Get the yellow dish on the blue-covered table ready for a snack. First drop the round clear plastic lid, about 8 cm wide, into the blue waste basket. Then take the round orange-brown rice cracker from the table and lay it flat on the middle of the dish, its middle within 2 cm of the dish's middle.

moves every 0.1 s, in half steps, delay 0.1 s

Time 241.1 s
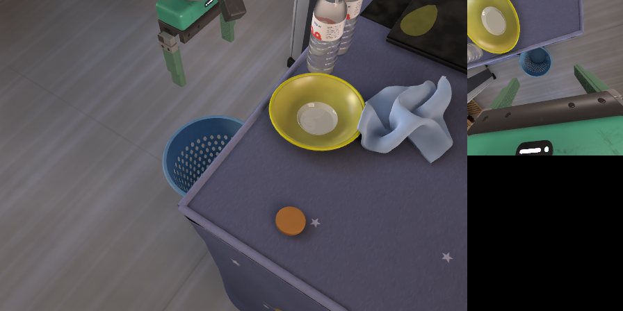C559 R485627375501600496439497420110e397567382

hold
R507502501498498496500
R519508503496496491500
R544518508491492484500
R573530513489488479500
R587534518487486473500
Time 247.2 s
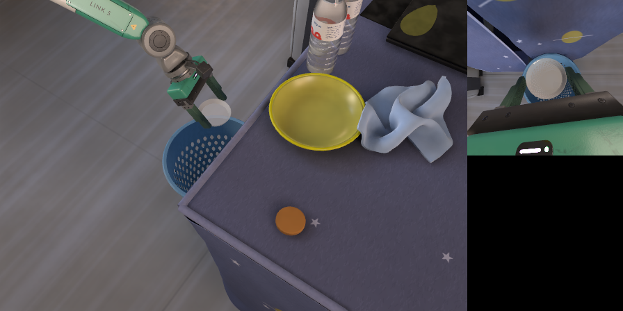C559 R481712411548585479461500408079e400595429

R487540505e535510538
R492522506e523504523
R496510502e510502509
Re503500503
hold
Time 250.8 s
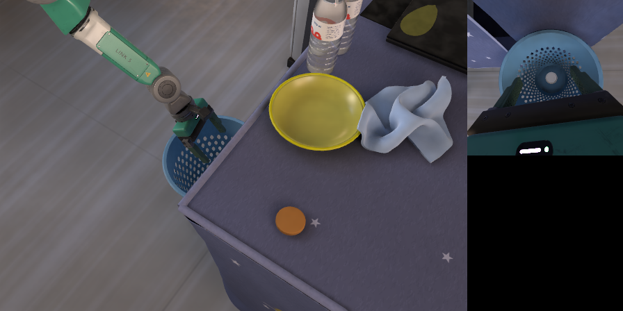C559 R479744411547585478459499409096e402623430

R501414465499506498500
R500406463499506498500
R502404462499506498500e442466442
R503402460499508498500e447468455
R501402461498510496500
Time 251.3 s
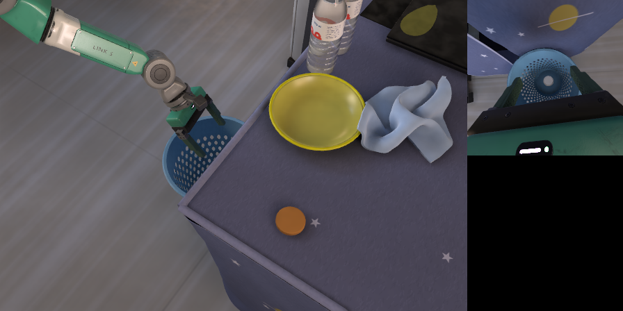C559 R479722402547585475454499411096e384615414

R503402460498510496500
R505404459499510498500e465468467
R506402456499510498500e467470472
R505402455497510499500e472472473
R506402452497510497500e479474474
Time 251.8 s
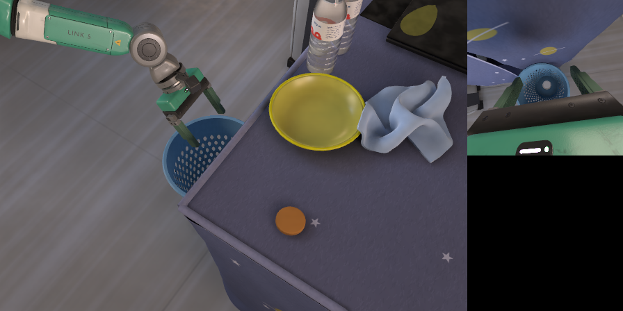C559 R480696392546584471446500416096e375607405

R513404452498510496493e484476476
R517410447498512496500e493482479
R523412441497514497487e504488479
R533424432497514497500e521496478
R545438425497512497482e537504478
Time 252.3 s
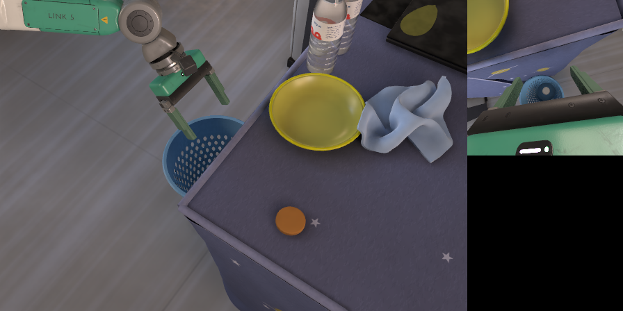C559 R485670376544582463437499423083e375602399

R555452423498512496500e551508477
R560460419499512498494e561506475
R562470418497510499500e567502473
R562476418497508497494e570498469
R563484418497510497500
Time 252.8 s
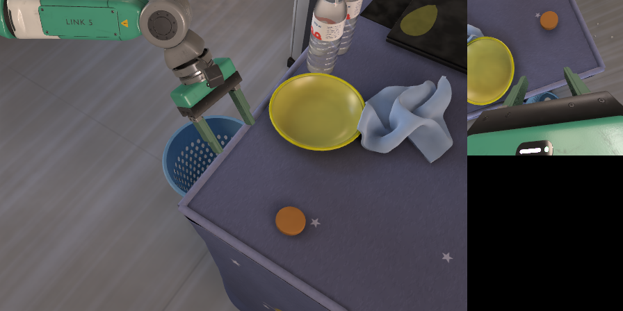C559 R501660355542581459430500429066e391603392

R563492416497510497500
R559504413
R552514416499502498500
R539520432
R525518455
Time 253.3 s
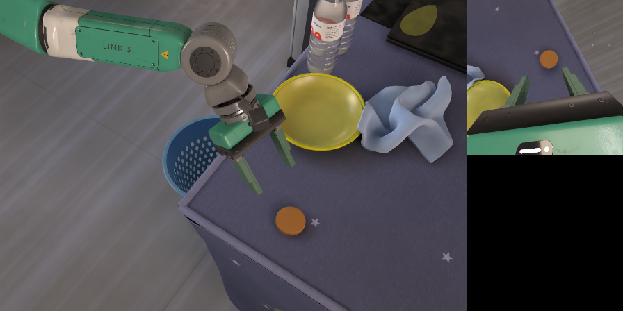C559 R514661335540580456426500432066e410597383

R510514477
hold
hold
hold
R504516490
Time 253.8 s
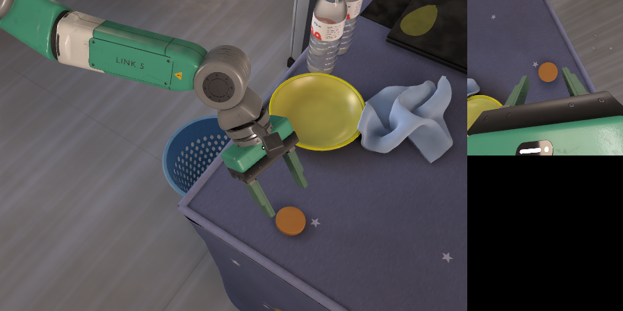C559 R517663331541580456426500432066e412597382

R509532481
R514542475498500501500
R511546478
R507542486
R503530492
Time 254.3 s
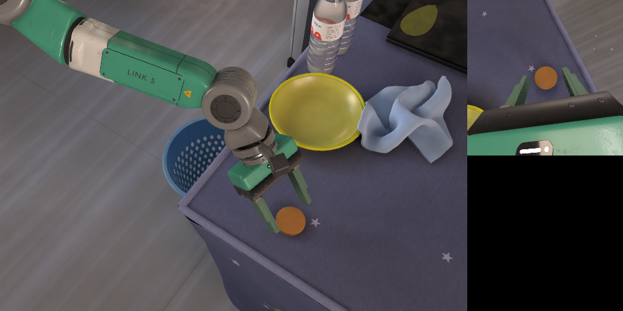C559 R519674325540580456426500432066e421596383

R503518497
R501510497
hold
hold
R500500500500500500481
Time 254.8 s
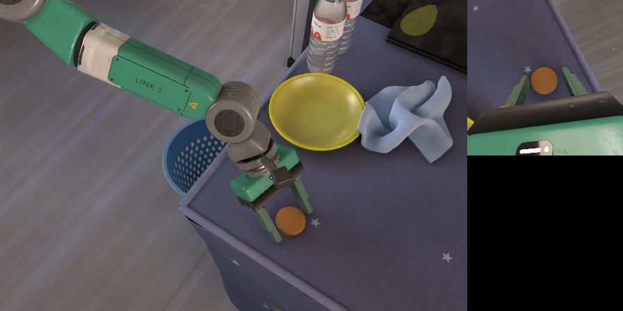C559 R520677325540580455426499432066e423597383

hold
hold
R500500500499500498496
hold
hold
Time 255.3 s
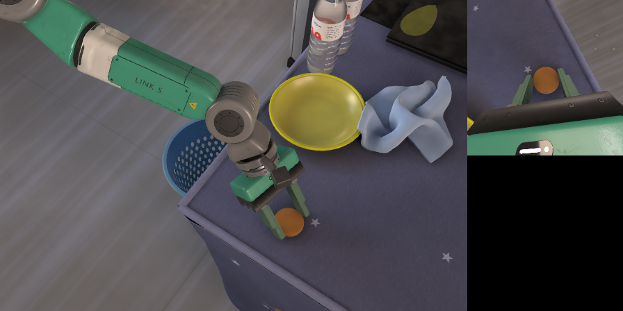C559 R520677325541579455426500432049e422597383

hold
R501486502
R503470507
R508446525501498502500
R514430550501494502500
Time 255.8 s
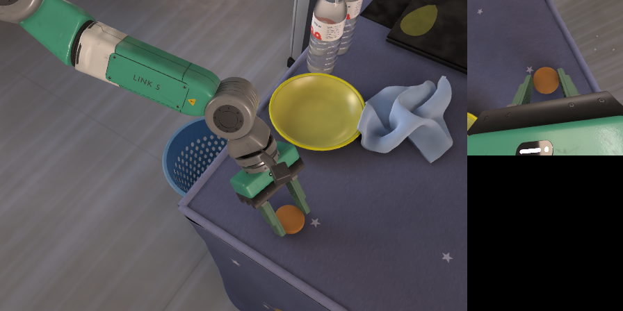C559 R520672326541580455426500432049e419596382

R522440575500484500500
R528456594500474500500
R532470604502470499500
R533478607502472499500
R534484609501470502500e501508508
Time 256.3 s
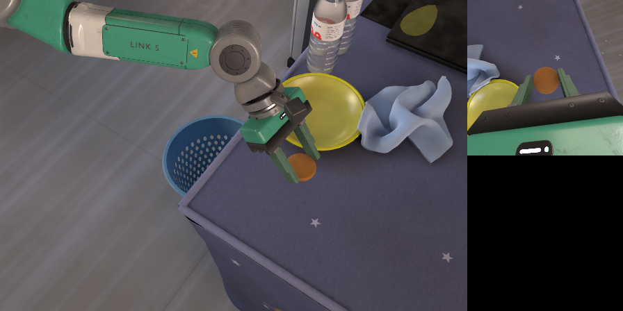C559 R527659349548580464440500420049e414597382

R534490609501470502500
R531502602502470499500
R528512594502472499500
R521520571
R516524550500494500500
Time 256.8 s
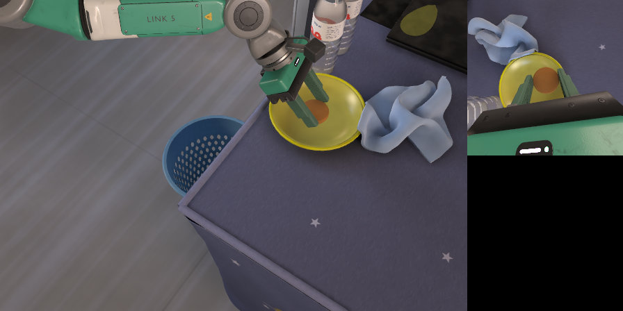C559 R534659375555580477462500408049e417599384

R509518527
R502508510
hold
hold
hold
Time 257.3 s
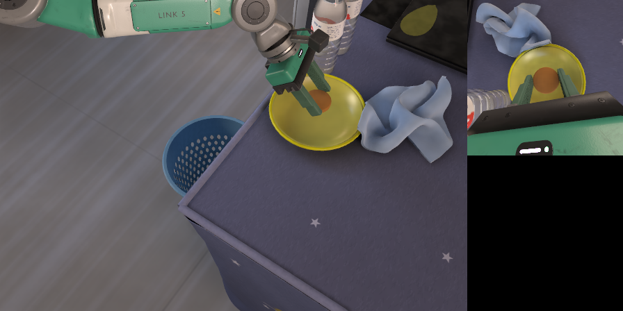C559 R536662380556580478463500407049e418600386

hold
R502518504
R503536507
R502548510
R503550507
R504542505
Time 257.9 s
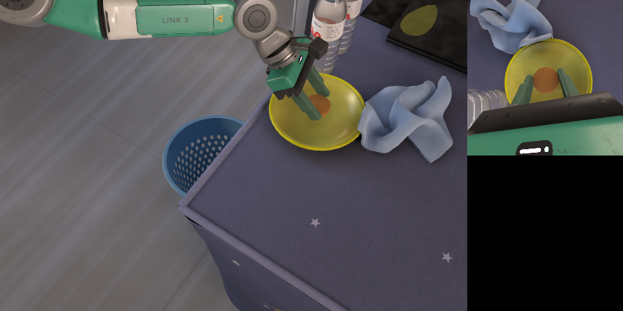C559 R537670382556580478463500407049e420603389

R503528503
R502516499
R499508498500500500519
R500504500
hold
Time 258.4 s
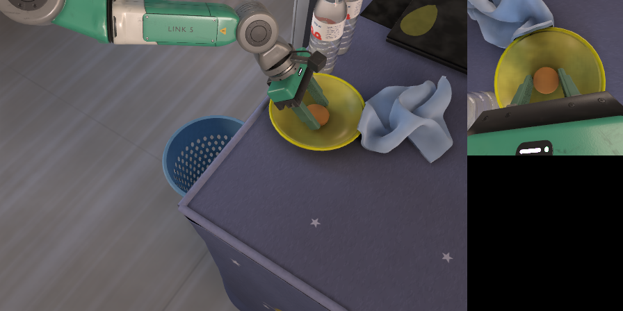C559 R537676382556580478463500407068e421604391

hold
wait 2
R500488500e496502500
R498472501e490498496
R488446498e479488485
R481426497e469482476
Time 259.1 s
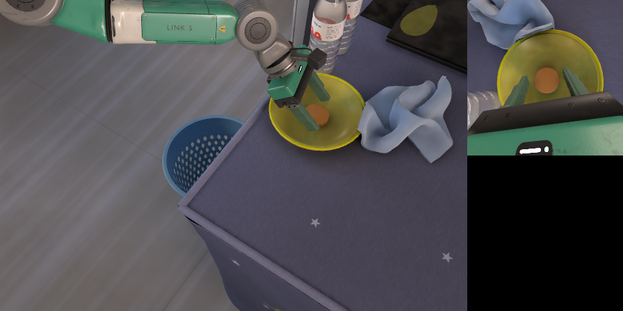C559 R536669382556580478463500407068e419603389

R472418496e463480474
R466420497e460480475
R466430497e463480478
R471446497e469484482
R480462498e478488488
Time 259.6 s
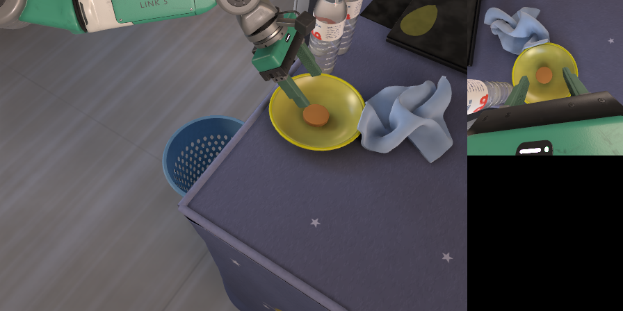C559 R529651382556580478463500407068e409598383

R487478499e486492493
R494488500e492496497
hold
R500500500
hold
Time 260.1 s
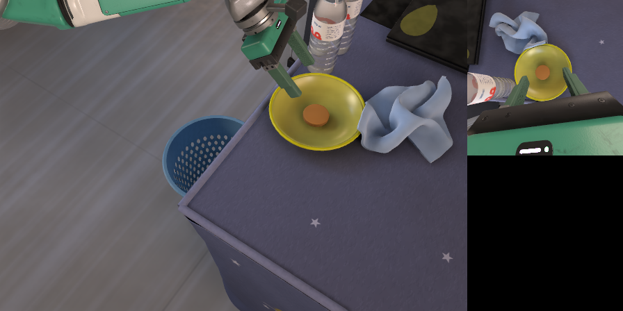C559 R526647381556580478463500407068e408597383

hold
hold
hold
hold
hold
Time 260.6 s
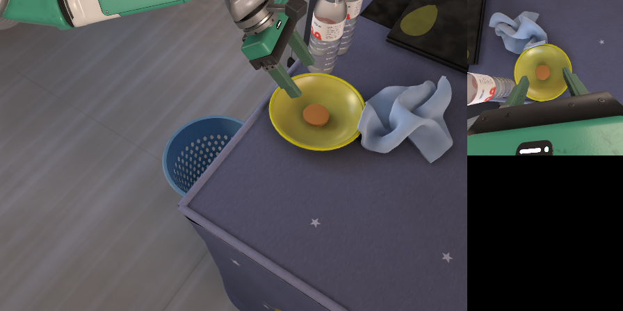C559 R526647381556580478463500407068e408597383

hold
hold
hold
hold
hold
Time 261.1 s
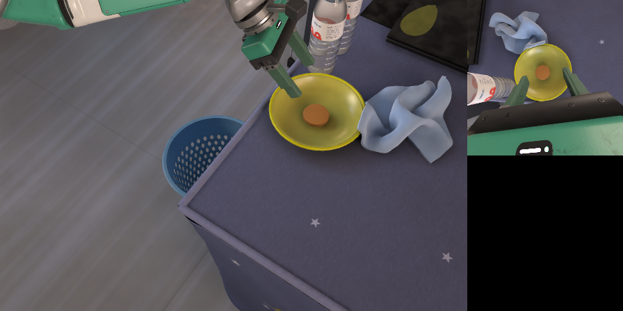C559 R526647381556580478463500407068e408597383

done
